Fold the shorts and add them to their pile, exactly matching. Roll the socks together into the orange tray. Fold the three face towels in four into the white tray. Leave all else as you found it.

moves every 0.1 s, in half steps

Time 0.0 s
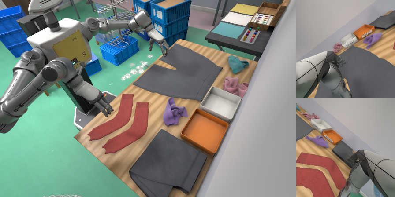C551 R435638358500600500586500449104t509490633i525612635m507613635r489613631e342617330 L506648475500600500414500551103t509510633i525388635m507387635r489387631e473639566

R498498501 L498498501
R499498503
R501502508506500498500
R507506517514500496500e507508501
R516510528524500494500e504508500
R523512538534500492500e506514499
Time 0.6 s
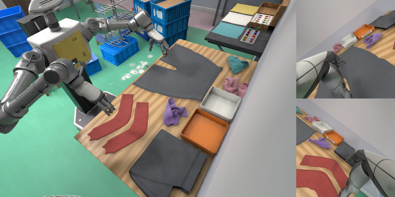C551 R437639361502600509586503449104t509490633i525612635m507613635r489613631e342618330 L506648475500600500414500551103t509510633i525388635m507387635r489387631e473639566

R528510549546502491500e504518498
R533508556558506488500e502528499
R540498557569510488500e505530502
R546488556580516487500e503536501
R556472548590524485500e501536502
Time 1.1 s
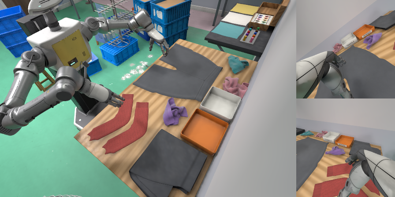C551 R448639377513580558584522450104t509490633i525612635m507613635r489613631e343623331 L507647475500600500414500551103t509510633i525388635m507387635r489387631e473638566

R563462529599532488500e503544503
R574446499611542489500e504546505
R582442458620552490500e498552505
R587448408626562494500e499554507
R585466354631572496500e500556509
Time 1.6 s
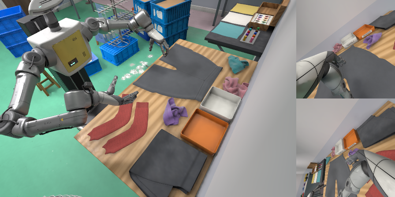C551 R466625377543509590571557459104t509490633i525612635m507613635r489613631e343634332 L506648475500600500414500551103t509510633i525388635m507387635r489387631e473639566

R576496304636580498500e496558511
R561528269639586499500e506558513
R550540273638586497500e522552516
R552526323638578491500
R566496400639564484500
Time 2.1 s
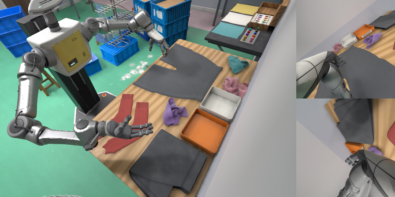C551 R486625322581442504558581505104t509490633i525612635m507613635r489613631e348647335 L506648475500600500414500551103t509510633i525388635m507387635r489387631e473639566

R585474481638548482500e615498535
R597478543639538488500e631486546
R590502572635528500500e625472548
R566524567628522508500e600458540
R536534539616520511500e567446523
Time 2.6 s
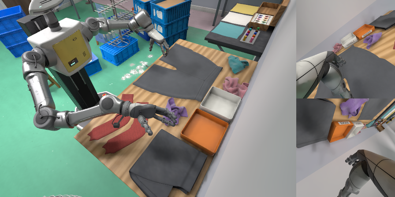C551 R508627321562496422575530559104t509490633i525612635m506613635r489613631e375643345 L507648475500600500414500551103t509510633i525388635m507387635r489387631e473638566

R511536510606520513500e539440509
R496532495597518513500e522442501
R488524497592518510500e513448499
R483516505585518511500e513450499
R476512504580520513500e506454499
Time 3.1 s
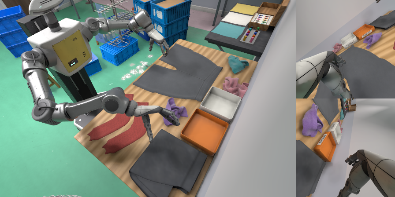C551 R508638323546565440585488552104t509490633i525612635m506613635r489613631e380629345 L506648475500600500414500551103t509510633i525388635m507387635r489387631e473639566

R463514494573524518500e504456498
R445518478565526524500e496460495
R428522466558526529500e493468494
R417524460551524532500e491476495
R420518465541520530500e493478494
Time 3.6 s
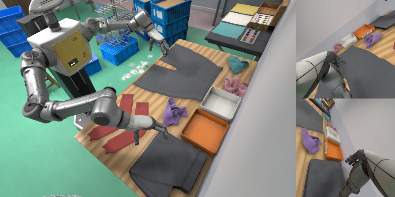C551 R493645318518596480597486522104t509490633i525612635m506613635r489613631e377620343 L506648475500600500414500551103t509510633i525388635m507387635r489387631e473638566

R428512474531516526500
R441508484524512520500
R456504489518508516500
R471502493513504510500
R484498498
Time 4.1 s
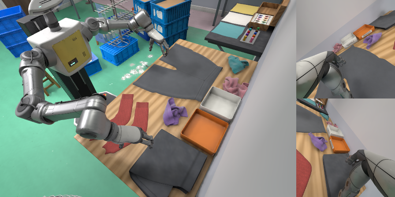C551 R478647314501600499599499511104t509490633i525612635m506613635r489613631e374617341 L506648475500600500414500551103t509510633i525388635m507387635r489387631e473639566

R494498501501500502500
hold
hold
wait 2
R496498502
R495498504
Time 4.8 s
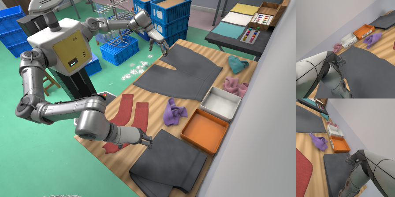C551 R478647314500600500599500511104t509490633i525612635m506613635r489613631e374617341 L506648475500600500414500551103t509510633i525388635m507387635r489387631e473639566

hold
R494496502
hold
hold
Rt500501500i500499500m500499500r500499500 L494498496500506500500t500499500i500501500m500501500r500501500
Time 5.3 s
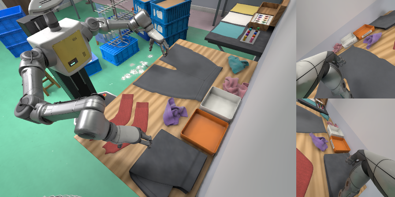C551 R477647315500600500599500511104t509490633i525612635m506613635r489613631e373617341 L506648475500600500414500551103t509510633i525388635m507387635r489387631e473639566

Rt500505501i500497501m500498500r500497500 L490498491500512500500t500495501i500503501r500503500
Rt500502500i500499500m500499500r500499500 L488498488500516500500t500498500i500501500r500501500
Rt500504501i500497501m500499500r500497500 L487498486500518500500t500496501i500503501m500501500r500503500
Rt500510502i500494501m500497500 L487498484500520500500t500490502i500506501m500503500
Rt500502500i500502499r500497500 L484500483500522500500t500498500i500503500r500503500
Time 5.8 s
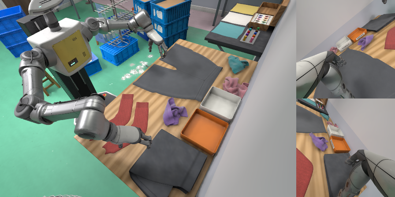C551 R477647315500600500599500511098t509495634i525607637m506611635r489610631e373617341 L504648472499600500421499561099t509505634i525391636m507389635r489390631e473639565

Ri500502498m500496500r500498500 L483500481497526499500t499500500i500499500m500501500r500502500
Rt500497499i500505498m500496500r500497500 L482498479498528501500t499493501i500503501m500503501r500503500
L482498479500528500500t500501499i500502499m500503500
Rt500502500m500497500r500497500 L482498477500530500500t499498500i500501500m500502500r500503500
L480500474500532500500t499488501i500505501m500504500
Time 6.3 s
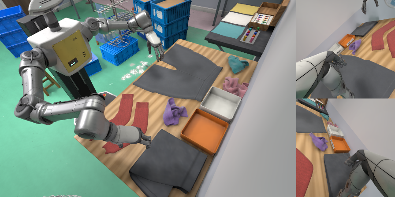C551 R477647315500600500599500511091t510497634i524603637m506605635r489606631e373617341 L500648466500600500440500580090t510501635i525395636m506394636r489394631e474640564

Rt500505500i501506498r500498500 L480500474500532500500t500502499i500500499m500502500r500503500
Rt500516501i500499500m500495500r500498500 L478500475498532501500t500503499i500500499m500503500
Rt500501500i501506498m500497500r500497500 L478500475498534501500t499506498i500499499m500503500r500502500
Rt500498499i500504498 L477498473498536501500i500499500m500501500
Rt499495499i501502497m500499500r500497500 L477498471500536500500t500489501i500506501m500503500r500503500
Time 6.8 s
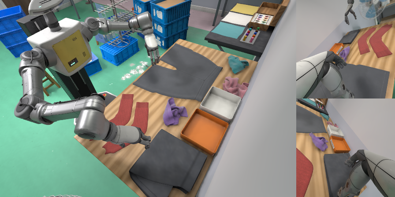C551 R477647315500600500599500511082t511503634i524603638m506601635r489602631e373617341 L495648459500600500467500594086t510500634i525397636m506398636r489398631e476641559

Ri500498498 L477500471500538500500t500499500i500502500r500502500
Rt500502500m500498500r500498500 L476500469500538500500t500499500i500502500m500504500r500503500
Ri500500499m500498500 L477500471498538501500t500502499i500501499
Rt500503500i500497500m500497500r500497500 L475500472498538501500t500498499m500503499r500503500
Rt500505500m500498500r500498500 L475498472500538500500i500503500m500502500
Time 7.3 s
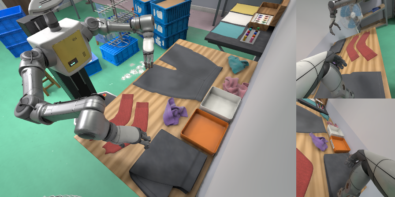C551 R477647314500600500599500511080t511504634i525601635m506599635r489599631e373617341 L490649452500600500497500600079t511496634i525401636m506402636r489401631e478641551

Rt501514500i500492501m500496500r500497500 L476498469500538500500t500493500i500503500m500503500r500503500
Rt500501500i500499500m500498500 L476500469500538500500t501483500i500510500m500507500
Rt500499500i500497500m500497500r500497500 L477500471500536500500t500499500i500501500m500503500r500503500
Ri500499499 L477500473500536500500t500501500i500501500m500501500
Rt500501500i500501500 L477498473498536501500t499506500i500499500m500499500r500502500
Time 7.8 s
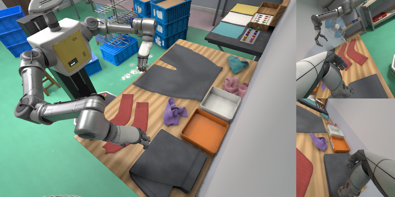C551 R477647314500600500599500511070t512509634i525595636m506594635r489595631e373617341 L484649444500600500531500595063t512487634i525407636m506408635r489405631e480641540

Rt500501500i500499500m500498500r500498500 L477500473500536500500i500502500m500501500
Rt500504500i500497500r500497500 L478500475500534500500t500499500i500501500m500502500r500502500
Rt501515499i500490500m500496500 L478500475500532500500t500499500i500499500m501500500r500502500
Rt500501500i501500500m500497500r500498500 L481498476500532500500t500493500i500503500m500501500r500503500
Rt500498500i500499500r500498500 L482498477500530500500t500499500i500501500m500501500r500501500
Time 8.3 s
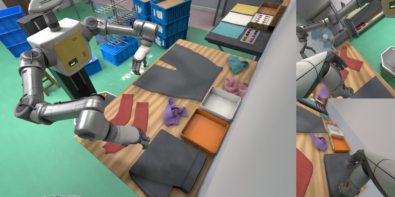C551 R477647314500600500599500511055t513518634i525589636m506590635r489592631e373617341 L478649436500600500561500579064t512488634i525407636m507408635r489408631e481640528

Rt499496500i500499500m500498500r500497500 L482498477500528500500t500498500i500504500m500504500r500503500
L482500479500526500500t500496500i500502500m500502500
R499498503i500499500 L483500481500526500500t501488499i500506500m500503500r500504500
Rt500501500r500498500 L484500483500524500500t500499500i500501500m500502500r500502500
Rt500507500i500497500m500498500r500497500 L485498485500522500500t500502500i500503500m500504500r500503500
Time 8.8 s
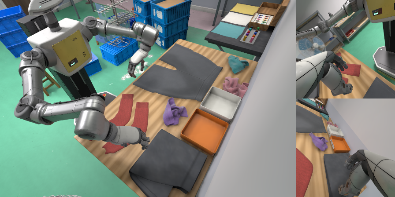C551 R478647314500600500599500511058t513514634i525588636m506588635r489588631e373617341 L474650430500600500578500562050t514479634i525413636m507412635r489412631e481639518

Rt500501500i500499500r500499500 L487498486500520500500
Rt500502500i500496500m500496500r500497500 L489498490499518498500t500499500m500501500
Rt500507499i500495499 L490500491498514501500t500499500r500502500
Rt500501500i500499500m500499500r500499500 L492498492498512501500t500493499i500504499m500502499e500488485
Rt500503500i500497500m500498500r500499500 L497498497500506500500t500499500i500502500m500502500
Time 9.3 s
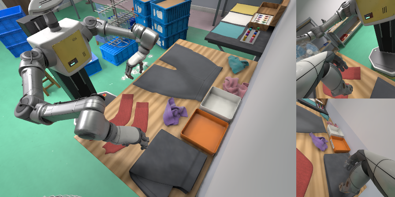C551 R478647314500600500599500511047t514520634i525583635m506584635r489585631e373617341 L472650427499600500586501551051t513482634i525415636m507414635r489415631e481637512

Rt499497500i500501500m500499500 Lt500496500i500503500
Lt499503500i500499500
Ri500501500
Li500499500
hold
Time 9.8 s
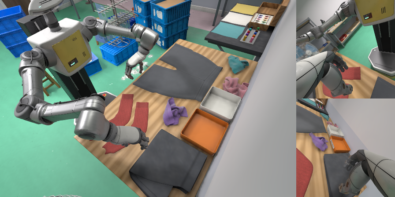C551 R478647314500600500599500511050t513518634i525584635m506583635r489584631e373617341 L472650426500600500587500549049t513482634i525416635m507416635r489416631e481636512

L497498503
hold
R498496505 L497498503
hold
hold
hold
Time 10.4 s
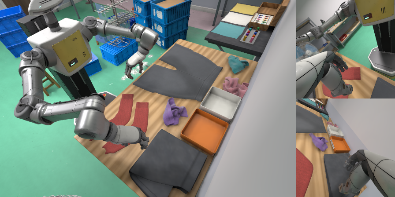C551 R478647315500600500599500511050t513518634i525584635m506583635r489584631e373617341 L471650426500600500587500549049t513482634i525416635m507416635r489416631e481636512

L499498503 B501502502
B506507509
R500498504 B513515519
B519524530
B525533539
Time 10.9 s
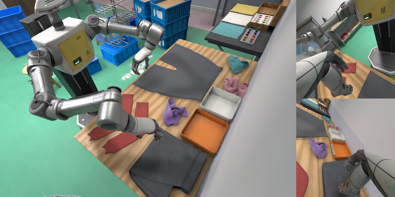C551 R492647324500600500599500516050t513518634i525584635m506583635r489584631e387617345 L480649435500600500585500553049t513482634i525416635m507416635r489416631e486636522

B530540548
R498496505500500500500 B534546555
B537550561
B540554565
R498496505 B541556568
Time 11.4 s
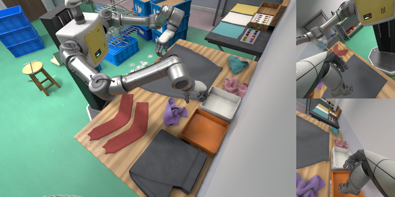C551 R555648378500600500593500538050t513518634i525584635m506583635r489584631e442617371 L519650484500600500571500571049t513482634i525416635m507416635r489416631e503636564

B542558569
B541557568
B540554565
B537550561
B534546556
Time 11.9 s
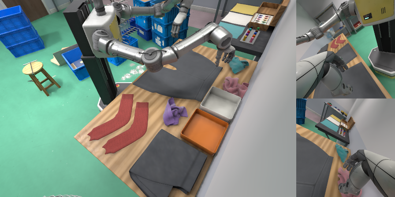C551 R606647447500600500581500558050t513518634i525584635m506583635r489584631e498617414 L546650542500600500552501585049t513482634i525416635m507416635r489416631e512636617

B530540549
B525533540
B519524530
B513516520
B506508510
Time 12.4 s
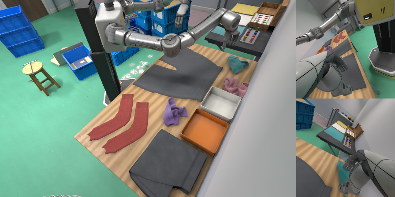C551 R625647486500600500574500567050t513518634i525584635m506583635r489584631e524617444 L554650573500600499542501591049t513482634i525416635m507416635r489416631e511636647

hold
hold
hold
hold
hold
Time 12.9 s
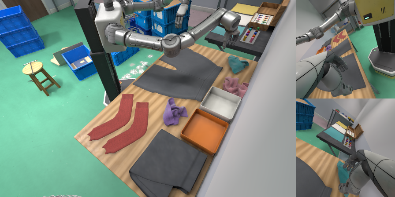C551 R625647486500600500574500567050t513518634i525584635m506583635r489584631e525617445 L554650572500600500542500591049t513482634i525416635m507416635r489416631e511636648

hold
hold
hold
hold
hold
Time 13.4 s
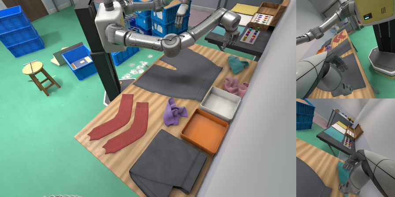C551 R625647485500600500574500567050t513518634i525584635m506583635r489584631e525617445 L554650572500600500542500591049t513482634i525416635m507416635r489416631e511636648

R496512500 L497512499
R494526496500498500500t500501500i500499500r500499500 L496526495500502500500t500499500i500501500m500501500r500501500
R495542493500496500500 L494540492t500496500i500502500
R494550492500494500500m500499500 L496546491500502500500t500499500i500501500m500501500
R494560492500494500500t500504500i500498500 L495554489500504500500t500497500i500502500m500501500
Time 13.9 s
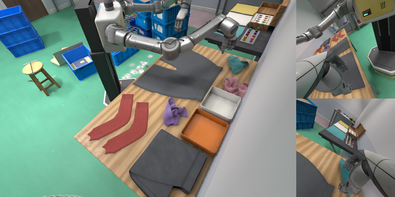C551 R624657484500600500572500570048t513519634i525583635m506583635r489583631e524622444 L553659571499600500543500590046t514480634i525418635m507417635r489417631e511641647

R493564490500494500500t500501500i500499500r500499500 L493560490t500501500i501500500r500501500
R493566490500494500500t500503500i500498500m500499500 L493564488499504498500i501500500
R493568490500494500500t500499500i500499500 L493566488499504498500t500501500i500501500
R493566490500494500500i501500500 L493564488i499500500m500501500
R495564489499494498500t500499500i501500500r500499500 L495560489500504500500t500499500i499501500r500501500
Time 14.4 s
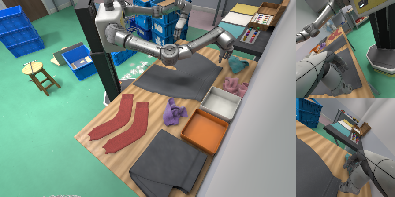C551 R623675481500600500568500573046t514520634i525581635m506582635r489583631e523631443 L552676567500600500546500589046t513481634i525419635m507418635r489417631e508651645

R493558490499496498500i500501500m500499500 L496554491t500496500i500502500
R494552492500496500500t500501500i499499500 L494548492499504498500t500499500i500501500m500501500
R496540495500496500500t500503500i499497500e506512515 L495540493t500498500i500502500m500501500
R495530498t500501500i500499500 L496530495t500501500i500499500
R496514500 L497514497500500500500i500499500
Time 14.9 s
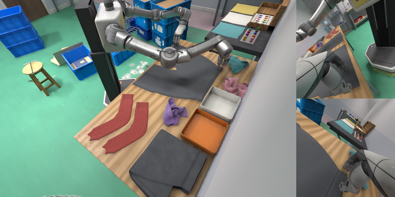C551 R623686479500600500566500575043t514522634i525579635m506581635r489582631e522636443 L552686565500600500548500588042t514478634i525420635m506420635r489418631e506657643

R496504500
hold
hold
R496500502 L499502503
R498506501 L499508503
R498510501 L499512503
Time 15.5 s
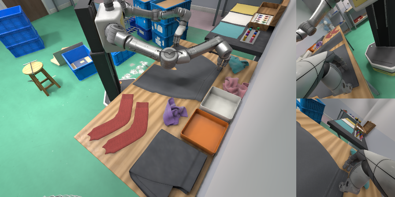C551 R623688479500600500566500575044t514521634i525580635m506581635r489582631e522637443 L552688565500600500548500588043t514479634i525419635m506420635r489418631e506658643

R499512503 L499512503
R498512501 L497512503
R496510502 L497512503
R496508502 L498512501
R497506503 L498508501
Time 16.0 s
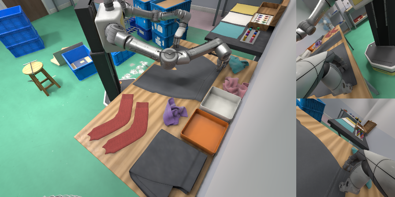C551 R623691479500600500566500575044t514521634i525580635m506581635r489582631e522639444 L552691565500600500548500588043t514479634i525420635m507420635r489418631e505660643

R498504501 L498504501
Lm500499500
hold
hold
R496504500t500502500i500498500m500498500r500497500 Lr500503500
Rt501510499i499494499m500497499r500494500 L497504497t501489499i500506500m500502500r500506500
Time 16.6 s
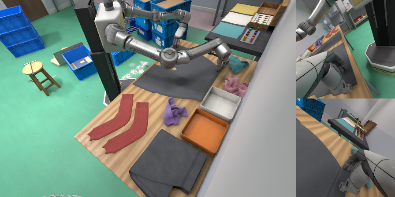C551 R623691479500600500566500575042t514522634i525579635m506580635r489580631e522639444 L552691565500600499548501588043t514479634i525420635m506420635r489420631e505660643

R495504498t502522495i499487497m500493498r500494500 L496502495t502476495i499513498m500506499
R493504499t503534489i498481495m500490497r500495500 L496502495t503466489i498520495m500510497r500504500
R493502499t503530490i499484496m500490498r500496500 L497504497t502472490i499519495m500511498r500505500
R495498498t501519493i499488497m500492499r499495500 L495500498t500483493i499513496m500509498r500506500
R494496496t500512496i499489497m500494499r499494500 L495498498t498495499i500506499m500506500r500507500
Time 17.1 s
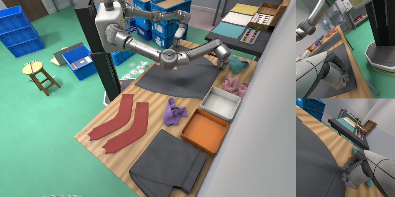C551 R622692478500600500566500575003t519548628i524566633m506568633r489571631e521640443 L551692564500600500548500588000t520447626i524438632m506434632r489429631e505660643

R492496497t499510497m500495500r500494500 L495498498t496522508i501491503m500495503r500501500
R492498497t499507498i499489497r500495500 L496500495t496519508i501491503m500494503r499500500
R494498496t499507498r500496500 L496498495i501493503m500497502r499501500
R495498498t499506498i500489497m500495499r500496500 L496500495t499501501m500498501r500503500
R495500498t500509497i499488497m500494499 L496502495t501490498i500503500m500502500r500504500
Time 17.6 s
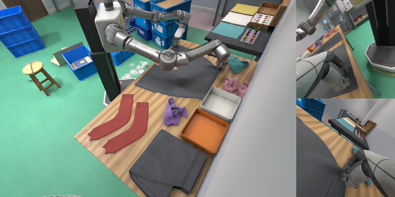C551 R621692477500600500566500575002t519548629i524565634m506566634r489564631e520640441 L551691563500600500548500588015t516463633i524433635m506431634r489432631e506660642

R495500498t500513495i499485495m500493498r500498500 Lt502478493i499509497m500506499r500503500
R494500496t501516493i498484494m500492497r500498500 L494502496t503470487i498515494m500509497r500502500
R491500495t501519491i498482493r500498500 Lt502477488i498514494m500508497r500503500
R491500495t501519491m500491497 L496500495t501483491m500505498
Rt501519491i497481493r500499500 L496500495t501484491i499513495r500502500
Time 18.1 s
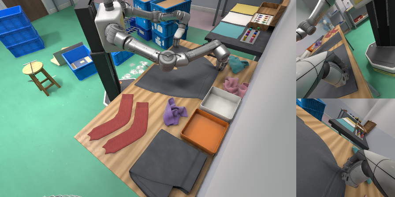C551 R620692476500600500566500575000t519549629i525565635m507565635r489561631e519640440 L550692561500600500548500588000t520446629i524438633m507440632r489437631e506661642

R494500496t501519491r500499500 L496500495t497514506i501496502m500496504r500502500
Rt501520490i497480492m499490496r500498500 Lt498510506i501498502m500498504r500505500
R495502498t501520490 Lt498508505i500499502m500500503r500505500
Rt502521490 Lt500500502i500500502m500503502r500505500
Rt502521490 L498502501t500498501i500502501m500504501r500505500
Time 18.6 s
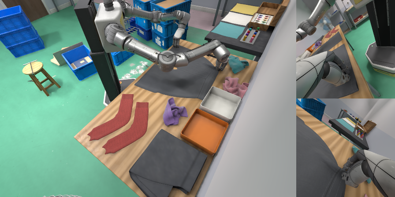C551 R620691475500600500566500575000t519549630i524564635m506563635r489559631e519640439 L550691561500600500548500588000t518454634i524439635m506441635r489442631e506661641

Rt502521490r500499500 Lt500497501i501503501m500505501r500505500
Rt502521490i497479492m500490496 Lt501496500i501504500m500505500r500505500
Rt502521490 Li500505500m500506500
Rt502521490 Li500506499
Rt502521489i499478491r500499500 Li500506499m500502499
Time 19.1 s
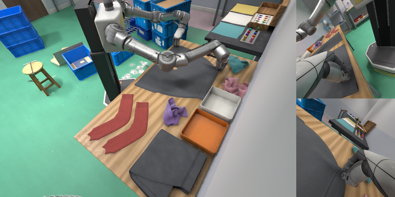C551 R620691475500600500566500575000t519549630i523565636m506563635r489558631e519640439 L550691561500600500548500588000t518454636i525443636m507447636r489448632e506661641

Rt502522489 Lt501489496i498506498m500503498
Rt502522489 Lt503475490i496512494m499507496
Rt502521489m500490495 Lt505464482i495518490m499511494
Rt502521490m500490496 Lt505463481i495520490
Rt502521490 L499502503t504467483i496519491m499508495
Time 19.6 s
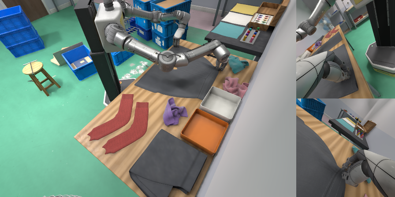C551 R620691475500600500566500575000t519550630i528564636m506563635r489557631e519640439 L550691561500600500548500588000t518450634i527444636m508450635r489449632e506661641

Rt502521489r500499500 L497498503t502482491i496511495m498503497r500496500
Rt502521489i494478491m500489495 L497492503t500497498i498504499m499499500
Rt502521489 L499488503t499508500i500499499m499492501r500492500
Rt502521489 L502484504t499505500i500502499m500494501r500497500
Rt502522489m499488495r500499500 L502486504t499507500i500498499m500492501r500496500
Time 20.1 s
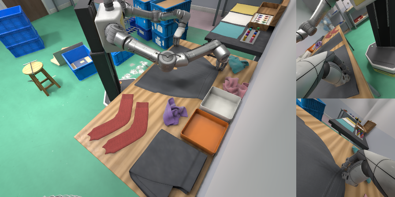C551 R620691475500600500566500575000t519550630i531562636m507563636r489556631e519640439 L550689561500600500548500588000t518455634i525442635m507445634r488442631e506660642

Rt502522489 L500490504t499503500i500499500m500496501r500499500
Rt502522489 L500496504t499505500i500495500m500495500r500495500
Rt502523489 L501498506i500497500m500497500r500497500
Rt502523488 L502500506498500501500t499506500i500494500m500494500r500494500
Rt502523488 L503498507t500503500i500498500m500497500r500497500
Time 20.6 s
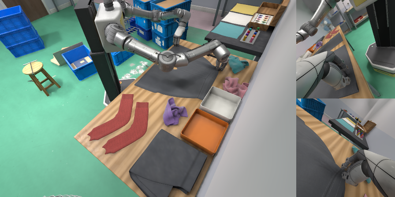C551 R620691475500600500566500575000t519550630i531562636m506563636r489556631e519640439 L551688563500600499548501588010t516463634i525436635m507437635r488436631e506659642

Rt502523488i491479491r500499500 L503498507498500501500t499505500i500495500m500495500r500495500
Rt502523488 L504498509496500502500t500503500i500497500r500498500
Rt502523488 L504500509t499505500i500494500m500494500r500495500
Rt502523488m499488494 L504500509498500501500t500502500i500497500m500497500r500497500
Rt502523488 L504498509498500501500t499505500i500495500m500495500r500495500
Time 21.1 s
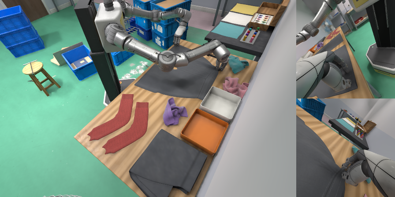C551 R620691475500600500566500575000t519550630i530562636m506562636r489555631e519640439 L552688564499600497548503588021t516468634i525431635m507430635r488430631e506659643

Rt502523488 L503498507496500502500t500503500i500498500m500498500r500497500
Rt502523488 L503498507t499506500i500495500m500495500r500495500
Rt502523488 Lt500503500i500498500m500498500r500497500
Rt502523488 L502498504t499505500i500495500m500495500r500495500
Rt502523488 L499500503t499506500i500493500m500493500r500493500
